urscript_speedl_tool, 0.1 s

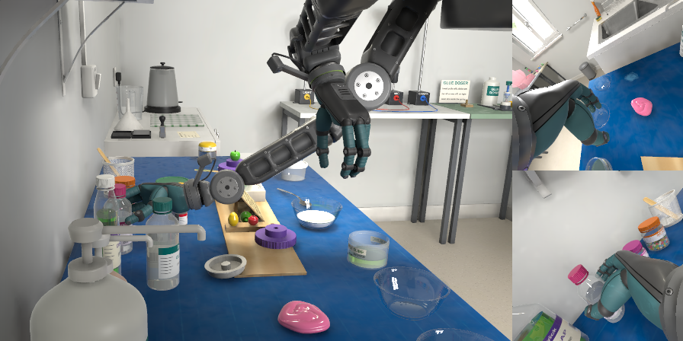R -258 356 990, -66 31 -68, -72 -1 69, 61, tips 15 9 124, 21 84 125, 4 86 125, -12 85 121. L 142 209 857, 0 100 1, -51 -1 86, 49, tips 15 -15 124, 24 -79 125, 6 -79 125, -10 -40 66. Base. Camera 433, 1 25 97, 100 -3 0

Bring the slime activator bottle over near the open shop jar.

speedl(in_tool([0.000, 0.000, 0.000, 0.00, 0.00, 0.00]), a=5) # right
rq_move(116) # right
set_thumb([0.000, 0.014, 0.000]) # right
set_index([0.000, -0.015, 0.000]) # right
set_middle([0.000, -0.016, 0.000]) # right
set_ring([0.000, -0.016, 0.000]) # right
speedl(in_tool([0.000, 0.000, 0.000, 0.00, 0.00, 0.00]), a=5) # left
rq_move(123) # left
set_thumb([0.000, 0.000, 0.000]) # left
set_index([0.000, 0.000, 0.000]) # left
set_middle([0.000, 0.000, 0.000]) # left
set_ring([0.000, 0.000, 0.000]) # left
set_base([0.000, 0.000, 0.00])
